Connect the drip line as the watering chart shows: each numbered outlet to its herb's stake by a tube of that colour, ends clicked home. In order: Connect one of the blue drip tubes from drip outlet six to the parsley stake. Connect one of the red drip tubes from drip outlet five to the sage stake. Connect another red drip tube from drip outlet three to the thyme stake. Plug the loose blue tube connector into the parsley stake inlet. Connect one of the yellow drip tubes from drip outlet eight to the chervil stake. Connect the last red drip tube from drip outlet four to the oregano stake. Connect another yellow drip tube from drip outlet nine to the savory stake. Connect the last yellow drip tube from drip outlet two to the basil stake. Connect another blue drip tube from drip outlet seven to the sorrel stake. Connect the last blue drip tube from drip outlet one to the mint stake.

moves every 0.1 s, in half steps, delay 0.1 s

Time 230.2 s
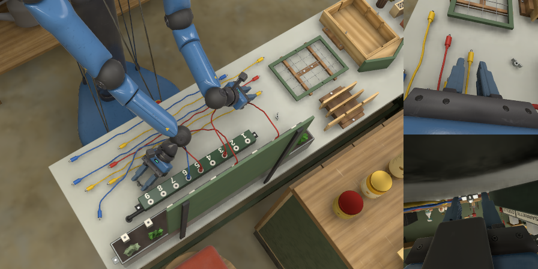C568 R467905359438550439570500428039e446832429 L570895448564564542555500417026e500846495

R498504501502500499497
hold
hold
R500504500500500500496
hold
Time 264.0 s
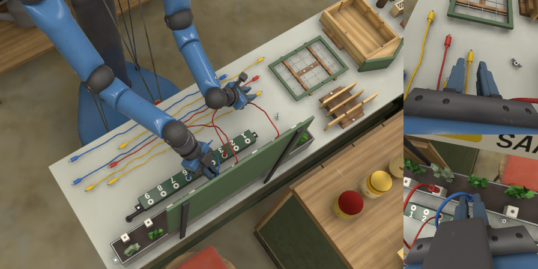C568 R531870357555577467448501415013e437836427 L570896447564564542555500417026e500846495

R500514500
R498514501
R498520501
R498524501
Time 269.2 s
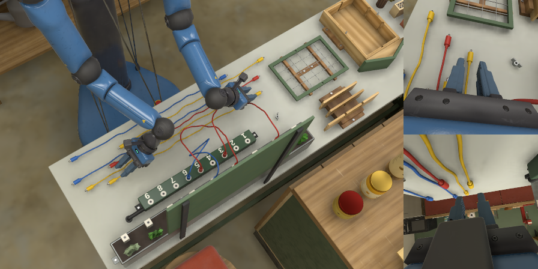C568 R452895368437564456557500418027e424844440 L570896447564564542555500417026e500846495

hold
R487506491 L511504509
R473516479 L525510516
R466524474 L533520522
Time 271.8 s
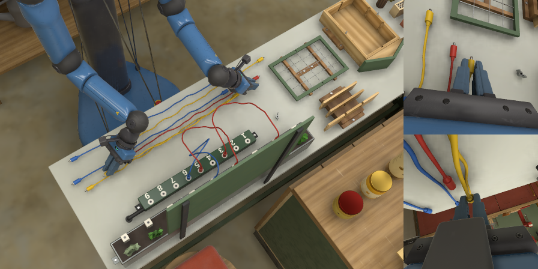C568 R439898371456572446561480423012e407849451 L573898460566572521549480415012e493849512

R469478552488492466500 L456478544467508501500
R485470535493492467500 L462470521468508505500
R499462519494492466500 L468462499469508507500
R510456505495494468500 L472456481469506507500
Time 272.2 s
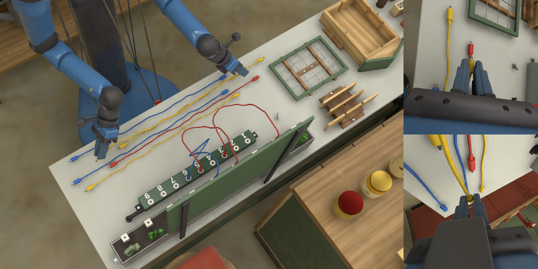C568 R433892381480576438558458430012e386847469 L563892468565576498544460420012e478847532

R517454495497496468500 L469460473471504508500
R521456488498496465500 L468468468473504508500
R526460482498496463500 L467474464477504507500
R531462477500496465500 L463480459479504508500
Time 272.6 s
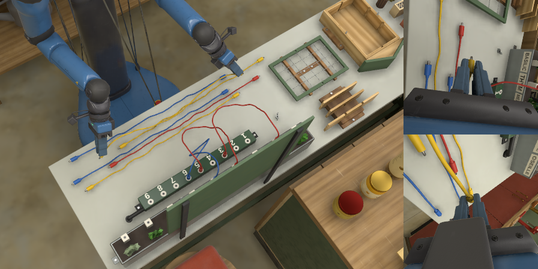C568 R437882380502577436547443433012e382845476 L556883462561577479544445429012e474845538

R530466475503498468500 L456484448478504510500
R530470475504500470500 L449486440475502513500
R527474478505500474500 L440484428473500516500
R524478481505500480500 L431482420472500518500
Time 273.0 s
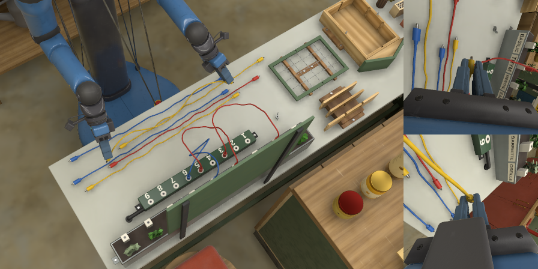C568 R444875374522575438532435432012e387846476 L545879450554576464548437439012e476844541

R522480481505502482500 L428482417473500520500
R520482482507504481500 L428482417474498520500
R522482481507504481500 L426482417479496521500
R522482481508504483500 L426482417481494522500
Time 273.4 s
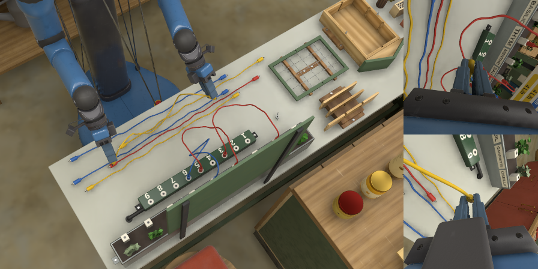C568 R449870370531574441521434428012e391847472 L529875431543575450559434453012e484846538

R520480482508504485500 L428482417481494522500
R520480484508504485500 L430482416483492521500
R520480484508504485500 L429482418486490523500
R520480482508504485500 L429482418488490524500
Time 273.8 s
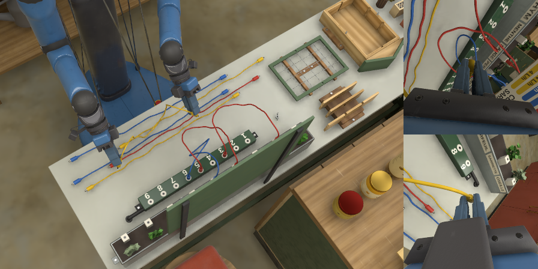C568 R454866366539574444511436424012e395848467 L513871413535574442572439465012e490848526

R520480484511506487500 L429482418488490524500
R522478481511508487500 L430482422490488522500
R529474477512510484500 L436484429493488521500
R535470471518512482500 L446486434493490519500
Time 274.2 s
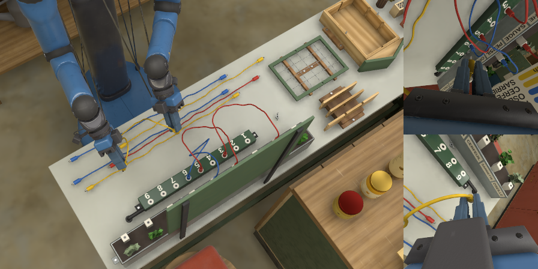C568 R458861362544573448500442418012e399849460 L498867395528574439584450477012e490849509

R543466467522514481500 L456492440495490518500
R548468463523518479500 L463496442495488518500
R551472460524520481500 L469502442495486520500
R552476458524520483500 L475508441495486520500
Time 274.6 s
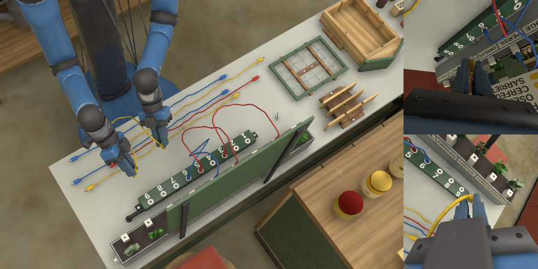C568 R468854354549574454481458411012e406848446 L488866381523575438592462487012e487846495

R556482457525520485500 L486518437496486522500
R560492456525520485500 L496528435495484524500
R565500452524520483500 L507538431495482526500
R567508450523520485500 L515546429495482526500
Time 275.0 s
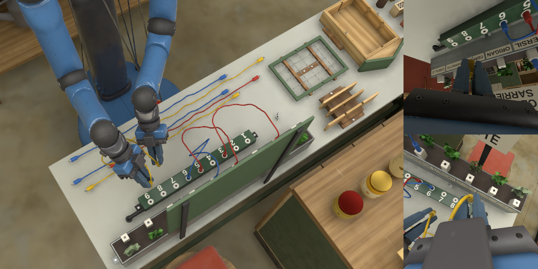C568 R481852344552576461463479409012e415844431 L485871367517577438598479500012e486842482

R560522456521518488500 L515550437495482524500
R548536463517516487500 L515554450493486521500
R531548477510510491500 L510554468496490514500
R516554489505506495500 L506552484498494509500
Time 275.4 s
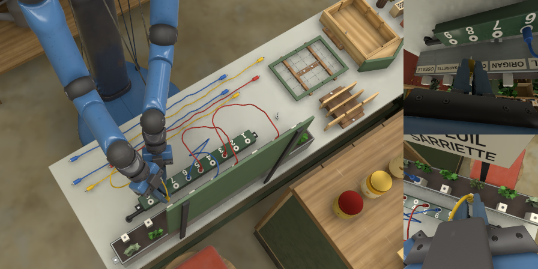C568 R494858335554577466450497413012e422839420 L488883354511577437599496513012e487837471

R507550496503504497500 L504544493497498505500
R504542499 L503536497499498502500
R502524499 L502520499
R500508500500500500500 L500506500
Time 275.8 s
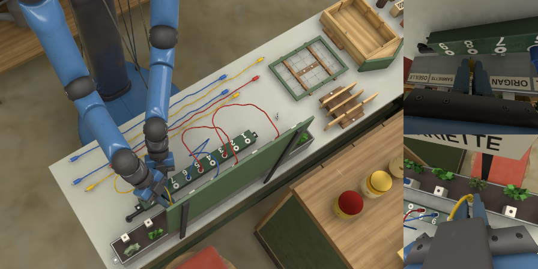C568 R496868333555577467448500414012e423838420 L489892352510577437599500515012e488835468

hold
hold
hold
hold
L500498500
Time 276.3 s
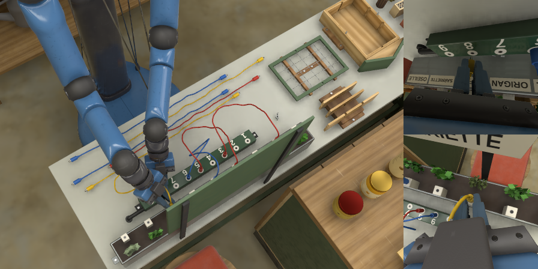C568 R496869333555577467448500414012e423838420 L489893352510577437599499515012e488835468

hold
hold
L498498501
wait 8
R500506500 L502506499
R498514501 L504512499
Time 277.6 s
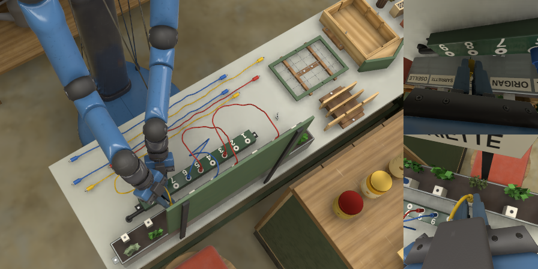C568 R496869333555577467448500414012e423838420 L489893352510577437599499515012e487835468

R498516501 L504512499
R500514500 L502512501
R500514500 L501516502
R500518500 L501520502
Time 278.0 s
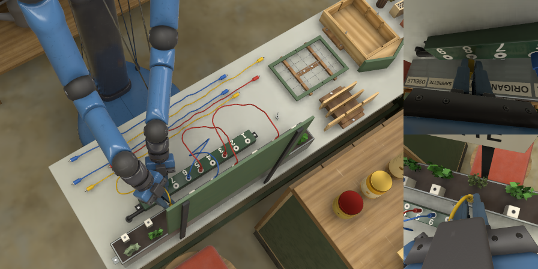C568 R496872333555576467448500414012e422839421 L489895351510577436599500515012e488834467

R500524500 L501524502
R500530500 L501530502
R500534500 L501534502
R500536500505500503500 L502534501
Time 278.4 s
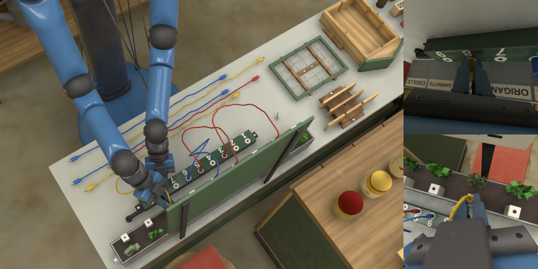C568 R496873333556575465448499414012e422839421 L489897351511575435599499515012e488834466

R500530500 L502530501
hold
hold
R500518500 L502518501
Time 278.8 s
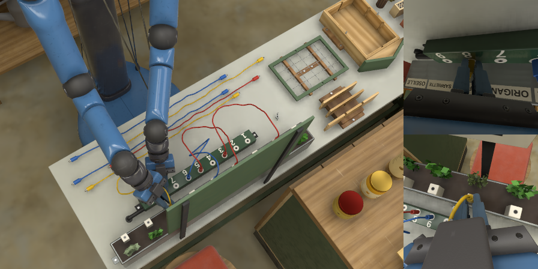C568 R496874333557574464448499415012e422839421 L489897351511575434599500515012e488834466

R498508501 L502506499
R498502501 L502500499
R498498501503500503514 L500496500502500499514
R498496501 L500496500500500500500
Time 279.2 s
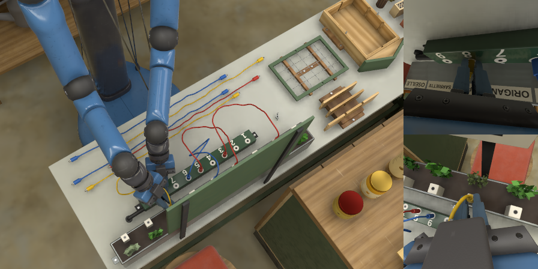C568 R496874333556576467448500414012e422839421 L489897351510577437599500515012e488834467

hold
hold
L501498502
hold
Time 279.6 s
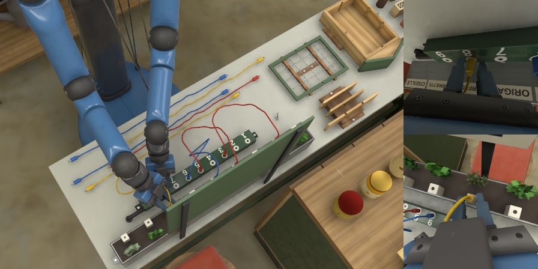C568 R496873333555576467448500414026e422839421 L489897351510577437599500515026e488834466

R497496503 L499498504
R484482511 L497482520
R467464522499498502500 L492462538501502498500
R450452537495496505500 L485442550503504495500
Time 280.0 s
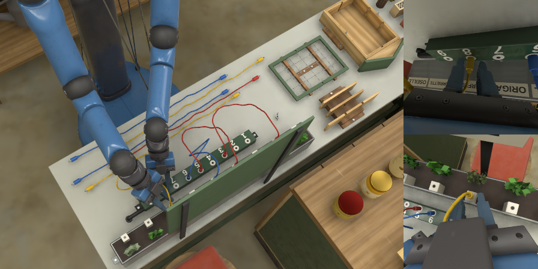C568 R493871335555577467448500414026e421840422 L489894354510577437599500515026e488836469

R442450546494494508500 L481428556505504495500
R456464535495494505500 L474420555504506493500
R470480525497494505500 L471416552505508490500
R465484529495490510500 L475420551509510489500
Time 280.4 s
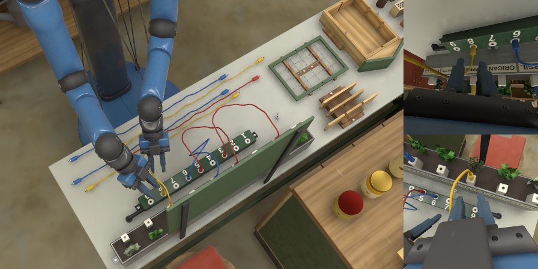C568 R482861343553578466452494413026e416843428 L484877366511578439599494511026e487841480

R448482538492486517500 L482426553513512486500
R440486538490482522500 L494446558516516483500
R437492535488480524500 L505466561517518480500
R442498529489480526500 L516482562519518480500
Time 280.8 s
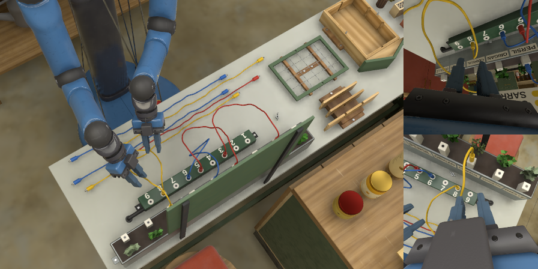C568 R471858350546582466464482408026e412845434 L482863379514582445598483499026e485843484

R450502523489480528500 L521490560522518481500
R459508522489480528500 L525496551520516484500
R463510525490480530500 L528500546516514485500
R468512526492480531500 L529500542515512487500
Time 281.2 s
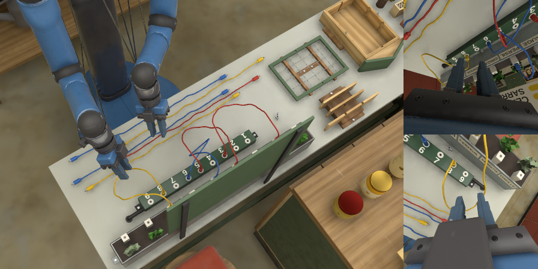C568 R460859356534587465484469407026e409847439 L486861391519587455594471483026e486844488

R475512528492482529500 L528498538514510490500
R480514531492482531500 L529500535512508490500
R484516530494482531500 L530502533512506490500
R487516527496486530500 L535504534512506492500
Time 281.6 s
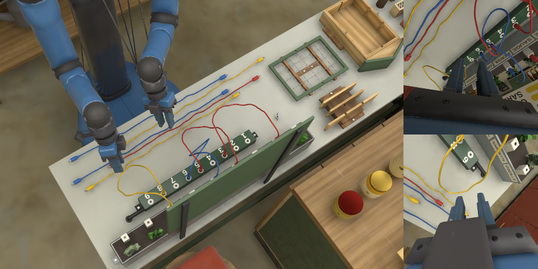C568 R455862363518591463506461408026e408848443 L493861400523590462590466473026e487846492

R490514524496488528500 L542506538512508492500
R495510518497490520500 L559510552516512489500
R498506513499494511500 L577512565521512486500
R498504509498496509500 L583512572523512485500
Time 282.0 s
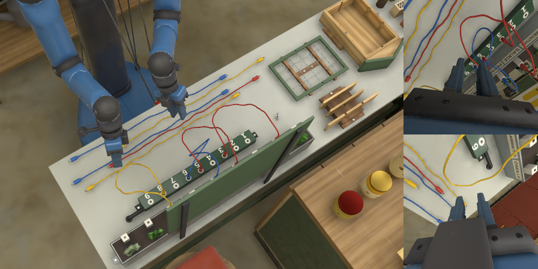C568 R453865367505592462521461410026e408848446 L504863410527592470585463462026e490847497

R498504509498496509500 L583512572525514485500
R498504509498496509500 L583512572525512487500
R498504507498498509500 L585512571525510487500
R498506507500498508500 L585512571527512484500
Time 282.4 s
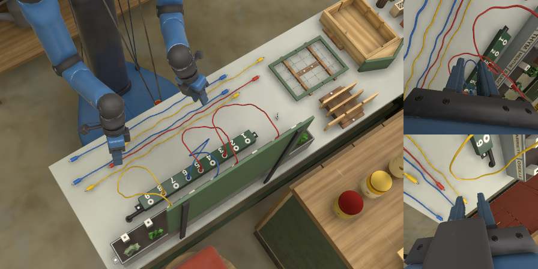C568 R452865369499592460526462411026e408848447 L523866426534593484576463447026e492848504

R498506509501496510500 L585512571527512486500
R496504509499496511500 L585512571527510486500
R496504509498496509500 L585512571527508486500
R498504509500496508500 L584512574527508486500
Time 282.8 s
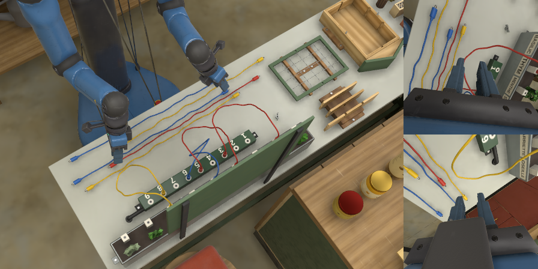C568 R452867371494591460531463412026e408848448 L542869442543590500568468434026e492849510

R498504509501496510500 L583512572527508486500
R497506511499496513500 L576510563526506488500
R496510516499494517500 L565510554524504489500
R494516523499492525500 L549510540518504491500
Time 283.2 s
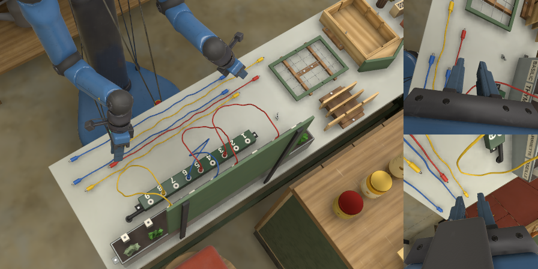C568 R451868373487590459537466413026e408848449 L559871457550585515561477425026e492849513

R493522527499492534500 L533510528515502494500
R494526529498492536500 L527512521512502492500
R496530528500492535500 L524520518514502492500
R496538524500494535500 L519530515517502493500
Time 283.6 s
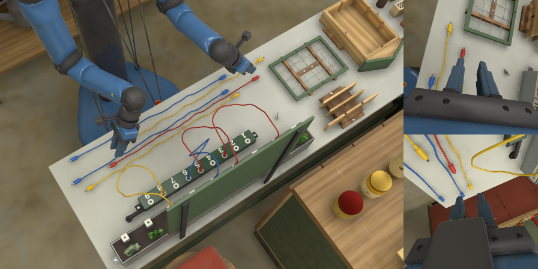C568 R450873379467584457550476417026e408848450 L567874463555580523559483421026e492849514

R500548521500496535500 L513538511519502493500
R504560515502496535500 L505554505523502491500
R507570510501496533500 L500566500526502490500
R506568507500498529500 L497566497524502491500
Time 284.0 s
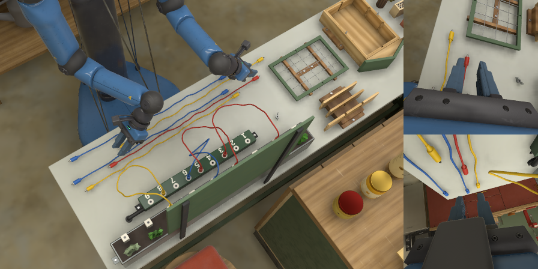C568 R450885383447572456557492418026e412848450 L569885465560572535557493418026e492849513

R505558505500500523500 L495558495521502492500
R505534503 L495532497511500495500
hold
R499498502502500499500 L498500501
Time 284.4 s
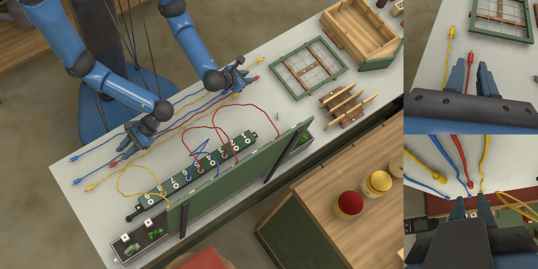C568 R452896384438564455558500419026e418847447 L569895465564564543556500417026e494849510

hold
R500500500
R501500498500500500491 L502500501
R496504495 L515506508
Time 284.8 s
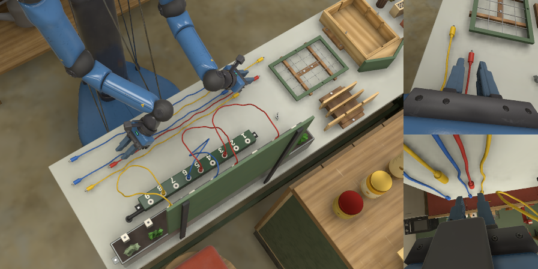C568 R451895384438564456558500419026e418847447 L568895465564564543556500417026e494849510

R491510490 L528514517
R485522484 L533524520
R480532481 L530530518
R485534485499502498500 L520530511
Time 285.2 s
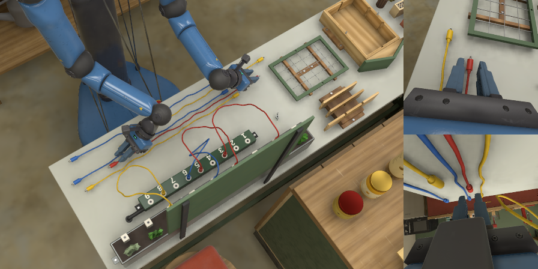C568 R449899381437564456558500418017e418847447 L574899468563564543556500417026e494849509

R494530493 L507528504
R499520498 L502522499
R500512500 L500514500
L498506501
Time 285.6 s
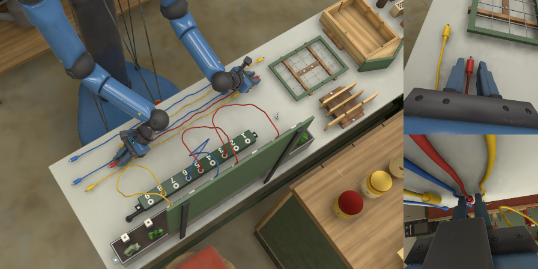C568 R448905380437565456557500418017e418847446 L576905469564564543556500417026e495848508

hold
R494502500
R491502498
hold
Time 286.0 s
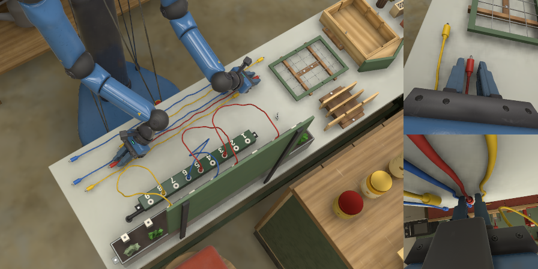C568 R447905380438565456557499418017e418847446 L576905469564564543556500417026e496848508

R494502500
R490502495
R485502492
R482502488
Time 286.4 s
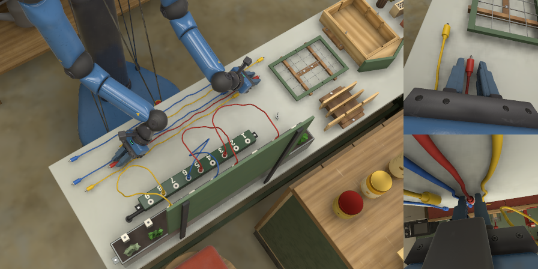C568 R446905379438565456557500418017e417847446 L576905469564564543556500417026e496848508

R482504488
R490504493
R495504495501498502483 L499502502500500500475
R495504495
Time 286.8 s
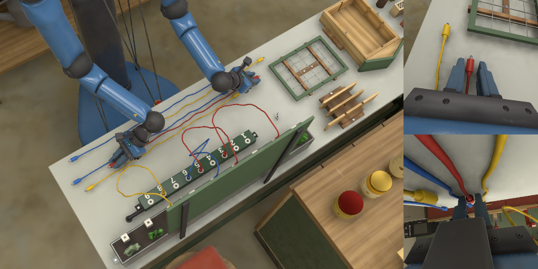C568 R444905378438565457557500418017e416847446 L576905469564564543556500417026e496848508

R495504497498500501500
R495504497
hold
L501502498
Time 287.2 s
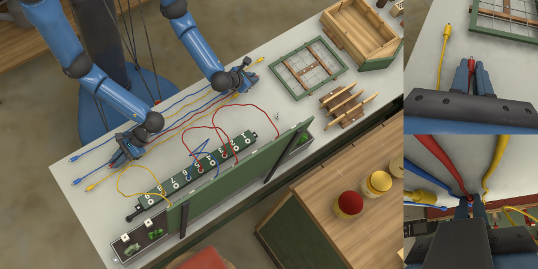C568 R443905378437564456557499418012e416847446 L576905470564564543556500417013e495848509

hold
hold
R499486498497496490500 L501482498490504501500
R500468500493494481500 L501464496481506499500
R502456501489492476500 L495454497472508498500
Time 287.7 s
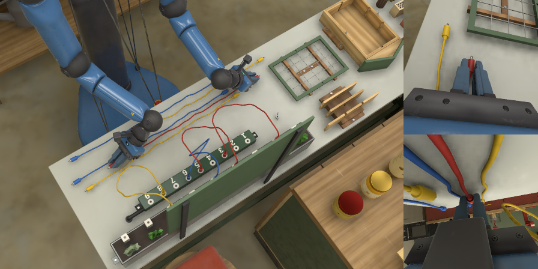C568 R443903377442567454559495419012e414848448 L576903469564566538555496416012e494849510

R503456503487490470500 L491456498468510499500
R504460505487490468500 L491462496467510501500
R505466505487490468500 L490466495467510501500
R509470504489490468500 L490470493467510501500
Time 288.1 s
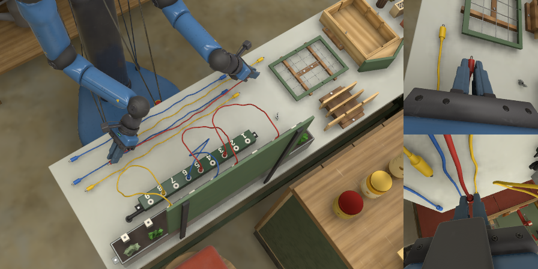C568 R444894378461573444561474425012e402849455 L574893468566573517549475416012e487849520

R509470504493492467500 L489470491466508504500
R509468504494494466500 L488468489466508506500
R509468504494494464500 L486468487467506507500
R515468500494494464500 L483472484469506507500
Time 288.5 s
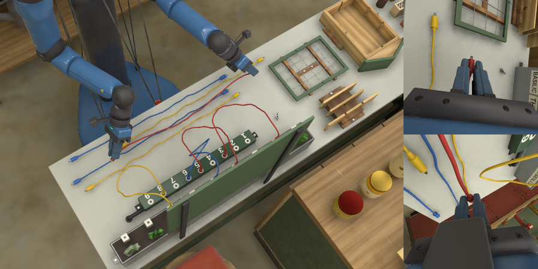C568 R446887379484577438556455430012e392848462 L572887466564577493545456422012e480848527

R522468496496494466500 L479474477469504509500
R529468492500496465500 L477478469472504510500
R534468488502498464500 L475482463474504512500
R535468486503498466500 L469484459473502514500
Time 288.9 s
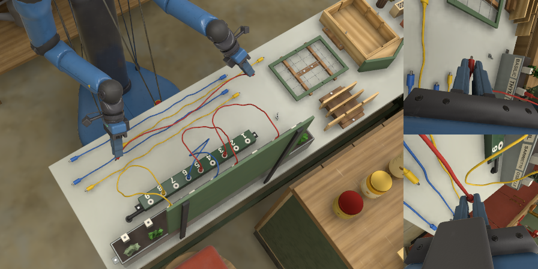C568 R451880378508577436543440433012e388847467 L567881460558577474546442433012e475847530

R537468485503500468500 L463484452473502514500
R535470486506500469500 L459482445471500517500
R534472486507502473500 L456480440471498521500
R535472486509504474500 L453480437471496523500
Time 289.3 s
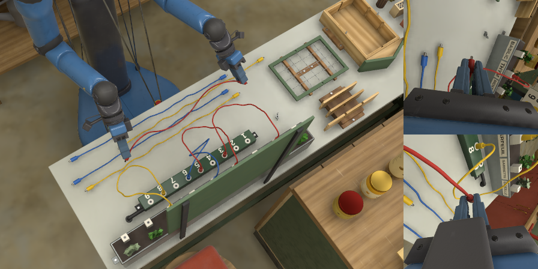C568 R459873375526575439528434430012e390848467 L558877449548576457554435446012e475846532

R537472485510504476500 L450478433474496524500
R537472485512506476500 L449476431476494526500
R537470485512506476500 L447476430479490527500
R537468485512508478500 L447476430481488528500
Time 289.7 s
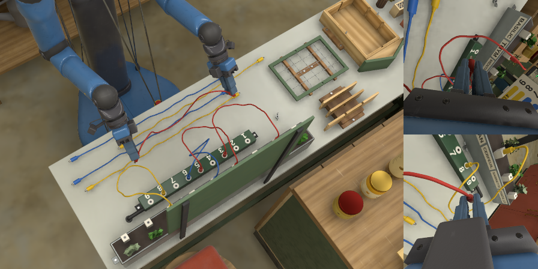C568 R468866372538573444512436424012e395849463 L547872434537574444568438462012e480847531

R537468485515510479500 L447476430484486530500
R543466483519512478500 L452480435487486527500
R549466482523514479500 L460484441490488524500
R552466479523516479500 L465488443493486525500
